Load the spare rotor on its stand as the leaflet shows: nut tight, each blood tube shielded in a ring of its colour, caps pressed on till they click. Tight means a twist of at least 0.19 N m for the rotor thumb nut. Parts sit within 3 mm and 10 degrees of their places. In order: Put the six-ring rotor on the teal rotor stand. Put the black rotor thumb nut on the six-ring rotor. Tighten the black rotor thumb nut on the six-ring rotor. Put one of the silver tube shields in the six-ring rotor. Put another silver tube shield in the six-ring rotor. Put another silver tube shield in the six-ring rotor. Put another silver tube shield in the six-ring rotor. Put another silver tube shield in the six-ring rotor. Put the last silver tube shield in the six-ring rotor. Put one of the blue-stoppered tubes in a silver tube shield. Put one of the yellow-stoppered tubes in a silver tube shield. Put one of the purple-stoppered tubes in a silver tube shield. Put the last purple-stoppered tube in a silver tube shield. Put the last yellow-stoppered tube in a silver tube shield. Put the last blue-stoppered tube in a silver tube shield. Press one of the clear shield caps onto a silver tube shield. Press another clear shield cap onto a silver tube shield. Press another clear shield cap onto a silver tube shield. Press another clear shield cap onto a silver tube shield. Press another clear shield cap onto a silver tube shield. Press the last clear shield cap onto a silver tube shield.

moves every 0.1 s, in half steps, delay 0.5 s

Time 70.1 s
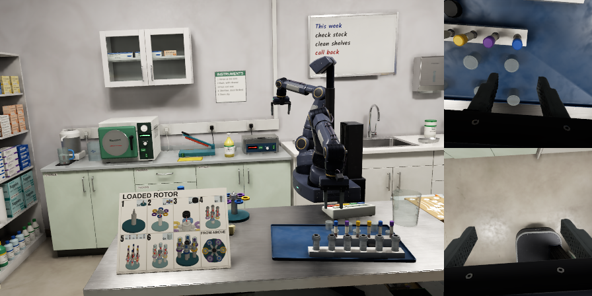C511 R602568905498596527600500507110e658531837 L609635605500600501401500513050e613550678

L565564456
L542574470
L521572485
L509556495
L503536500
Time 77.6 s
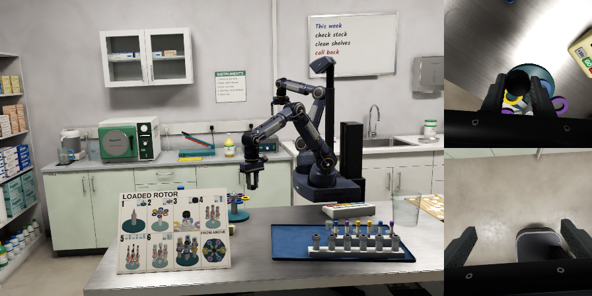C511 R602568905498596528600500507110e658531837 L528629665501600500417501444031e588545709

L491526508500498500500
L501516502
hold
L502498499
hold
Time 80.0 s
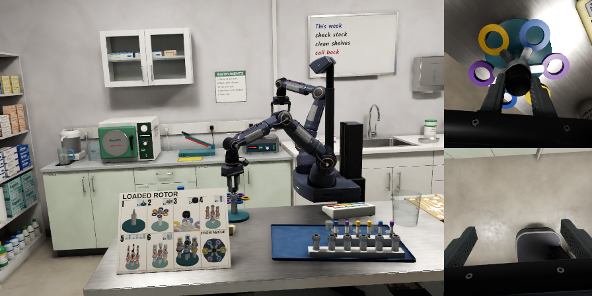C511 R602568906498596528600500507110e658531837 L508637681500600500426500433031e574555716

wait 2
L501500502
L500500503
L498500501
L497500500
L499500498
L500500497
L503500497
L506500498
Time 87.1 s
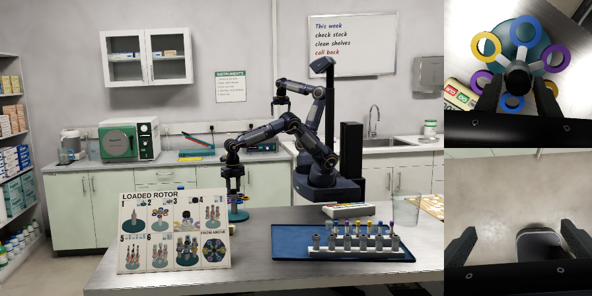C511 R602568905498596528600500507110e658531837 L508639681500600500583500556041e581557696

L503498500500396500500
L502498499500394500500
L502498499500394500500
L501498502500394500500
L501498502500392500500
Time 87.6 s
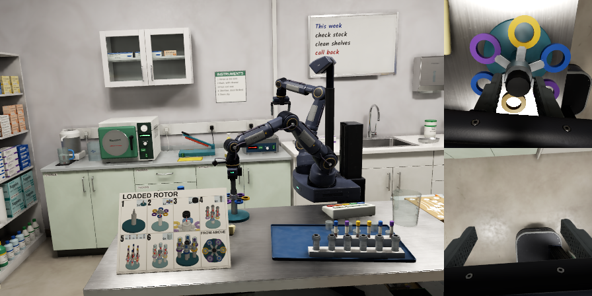C511 R602568905498596528600500507110e658531837 L508639680500600500497500600041e580555701

L503498500500394500500
L503500500500394500500
L503500500500394500500
L503498500498392501500
L503498500498394501500
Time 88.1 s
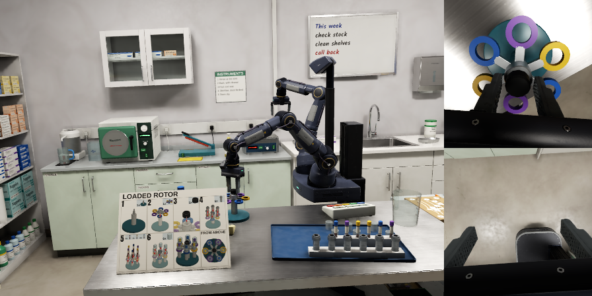C511 R602568905498596528600500507110e658531837 L508639681500600500421500561041e578555707

L503498500500394500500
L500498500500392500500
L500498500500404500500
L503500500500442500500
hold
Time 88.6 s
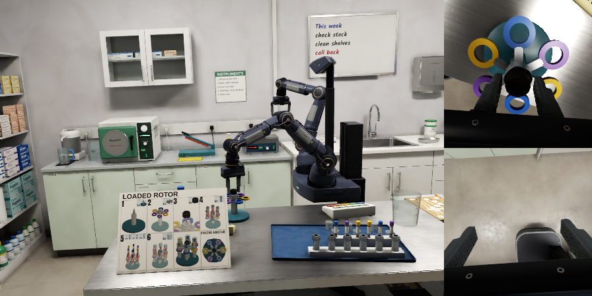C511 R602568905498596528600500507110e658531837 L508639681500600500409500457041e575555713

hold
L503498500500502500481
hold
hold
hold
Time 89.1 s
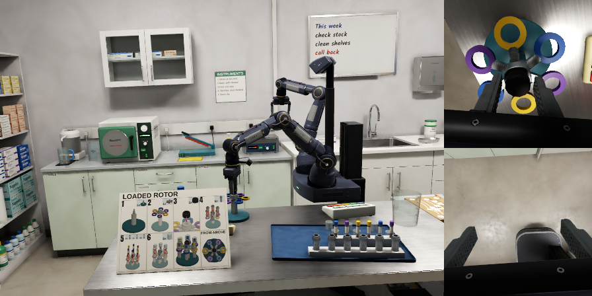C511 R602568906498596528600500507110e658531837 L508639681501600500463500407041e573556718

hold
hold
L502498499498510501500
L502498499500548500500
L502498499501586502500
L502498499501604502500
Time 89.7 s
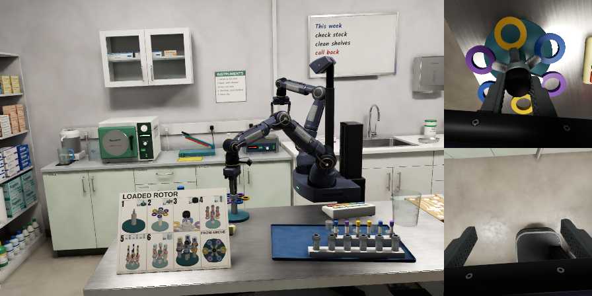C511 R602568905498596528600500507110e658531837 L508639681501600500463500407031e573556718

L502498499500606500500
L503498500500604500500
L503498500500604500500
L503498500500606500500
L503498500500606500500
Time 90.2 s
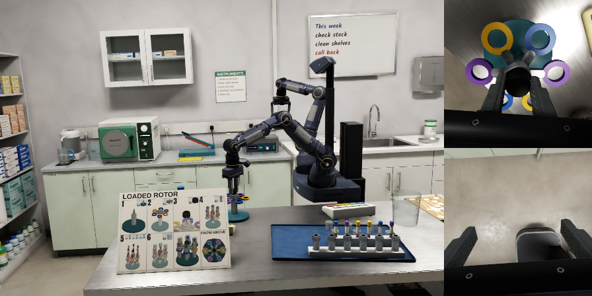C511 R602568906498596528600500507110e658531837 L508639681500600500435500424030e574555715

L503498500500606500500
L503498500500606500500
L503498500500608500500
L503498500500608500500
L503498500500604500500
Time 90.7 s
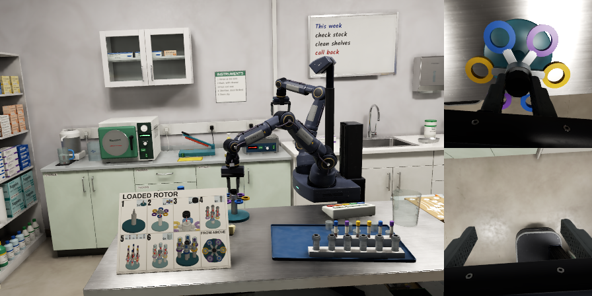C511 R602568905498596528600500507110e658531837 L508639681500600500403500523030e577555709

L503498500500604500500
L503498500500608500500
L503498500500608500500
L503498500500606500500
L503498500500604500500
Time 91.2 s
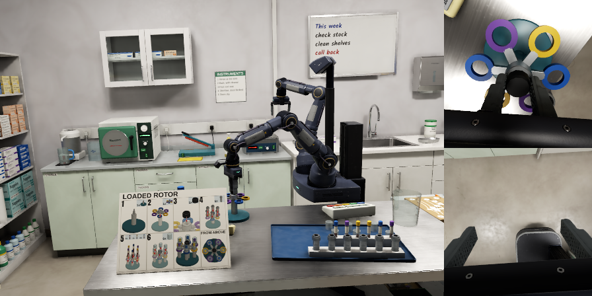C511 R602568905498596528600500507110e658531837 L508639681500600500465500594030e579555703

L503498500500606500500
L502498499500608500500
L502498499500608500500
L502498499500606500500
L502498499500608500500
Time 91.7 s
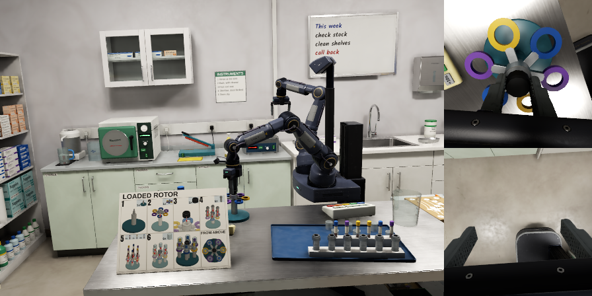C511 R602568905498596528600500507110e658531837 L508639681500600500559500581030e581556698

L502498499500608500500
L502498499500608500500
L502498499500604500500
L502498499498604501500
L502498499498596501500
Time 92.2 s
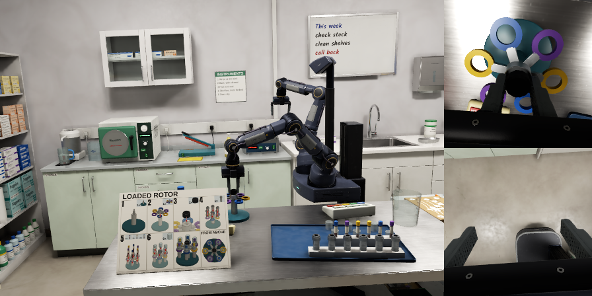C511 R602568906498596528600500507110e658531837 L508639681500600500600500496030e582558693

L502498499500556500500
L502498499500522500500
hold
hold
L502498499498498501510
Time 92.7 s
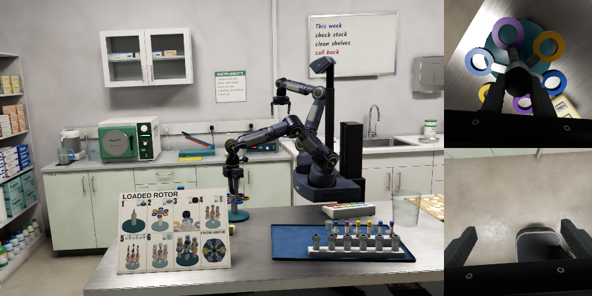C511 R602568905498596528600500507110e658531837 L508639681500600500551500414030e584560688

hold
hold
hold
hold
hold
L501498502500490500500
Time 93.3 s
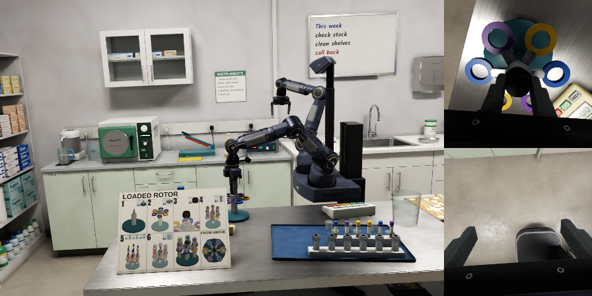C511 R602568906498596528600500507110e658531837 L508639681500600500535500406030e584561687

L501498502500450500500
L501500502500410500500
L503498503500392500500
L503498503500390500500
L503498500500390500500
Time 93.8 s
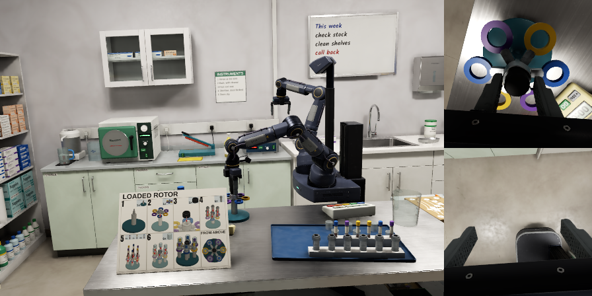C511 R602568905498596528600500507110e658531837 L508639680500600500536500407040e584561687

L502498499500390500500
L502498499500388500500
L503498500500392500500
L501498502500390500500
L501498502500390500500
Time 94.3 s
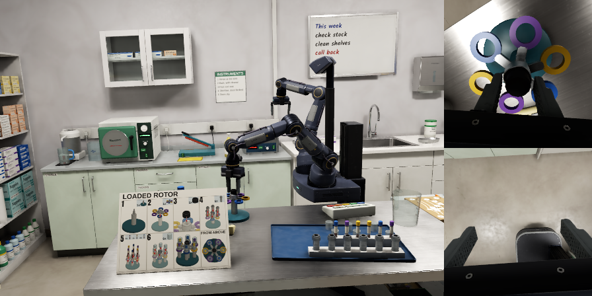C511 R602568905498596528600500507110e658531837 L508639681500600500590500457040e583559691

L503500500500390500500
L503500500500390500500
L503498500500390500500
L501498502500392500500
L503498500500392500500
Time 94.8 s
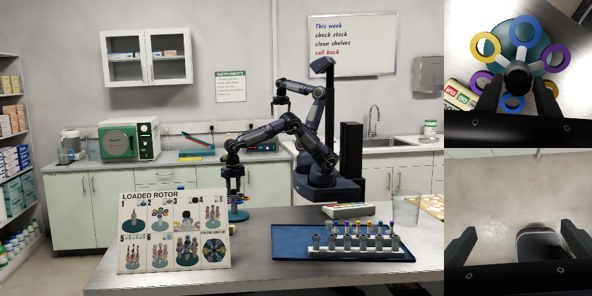C511 R602568905498596528600500507110e658531837 L508639680500600500583500555040e581557696

L503498500500392500500
L503498500500390500500
L501498502500390500500
L502498499500388500500
L502498499500390500500
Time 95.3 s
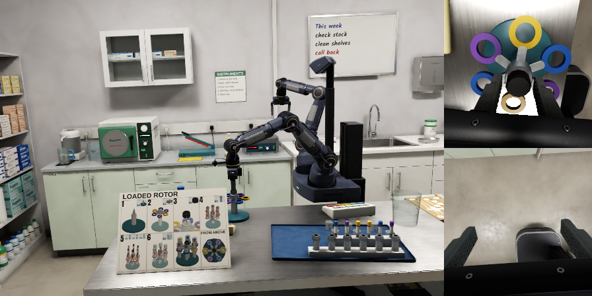C511 R602568905498596528600500507110e658531837 L508639681500600500495500600040e580555701

L503500500500392500500
L501500502500388500500e487502532
L501498502498392501500
L503498500498388501500
L504498499500390500500
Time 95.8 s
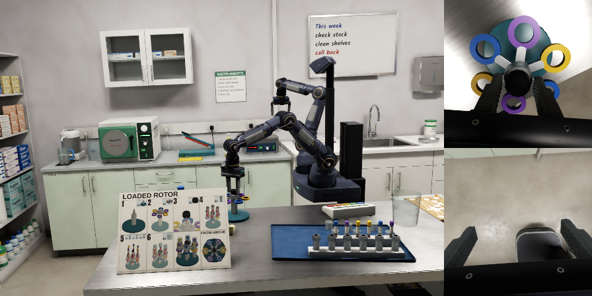C511 R602568905498596528600500507110e658531837 L508639681500600500412500547040e577555707

L502498499500392500500
L500498500500388500500
L503500500500402500500
L503498500500440500500
L503498500500478500500
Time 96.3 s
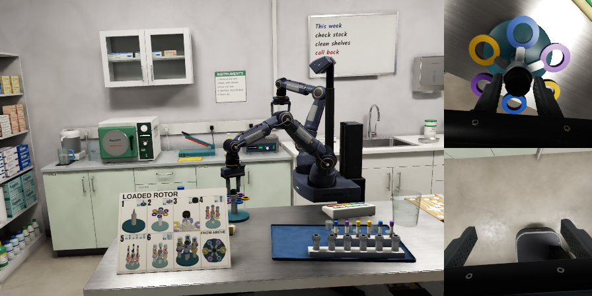C511 R602568906498596528600500507110e658531837 L508639681500600500414500449040e575555714

hold
L502500499500500500482
hold
L503498500
hold
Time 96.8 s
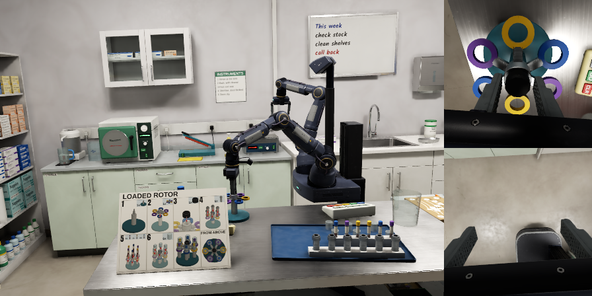C511 R602568906498596528600500507110e658531837 L508639681500600500483500401040e572557719

hold
hold
L502498499498512501500
L502498499498552501500
L502498499500590500500
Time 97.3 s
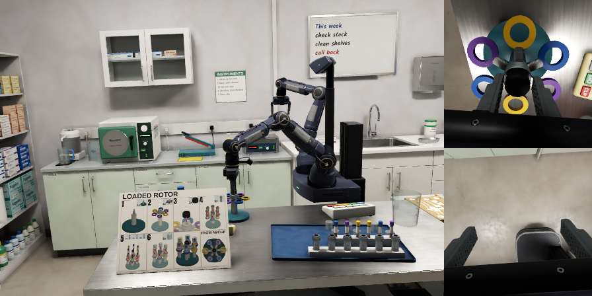C511 R602568905498596528600500507110e658531837 L508639681501600500485500401031e572557719

L502498499500606500500
L502498499500610500500
L502498499500612500500
L502498499501612502500
L502498499500610500500
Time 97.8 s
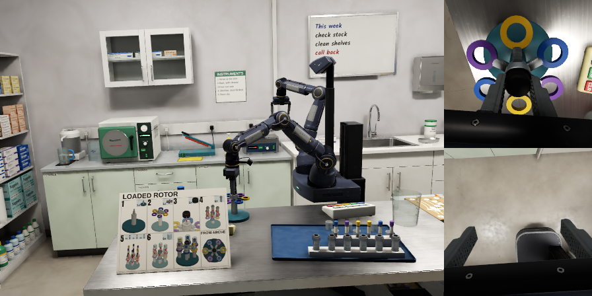C511 R602568906498596528600500507110e658531837 L508639681500600500469500405031e572556718

L502498499500610500500
L502498499500610500500
L502498499500612500500
L502498499500610500500
L502498499500610500500
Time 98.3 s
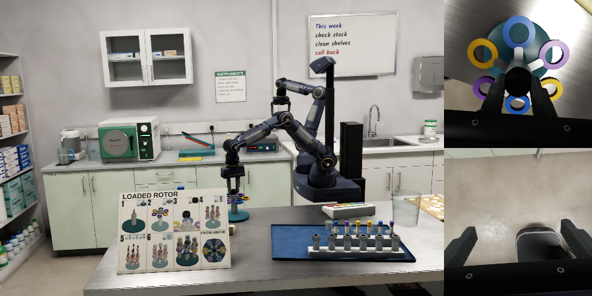C511 R602568906498596527600500507110e658531837 L508639681500600500406500467031e575555712

L502498499500610500500
L502498499500612500500
L502498499500610500500
L502498499500610500500
L503498500500612500500
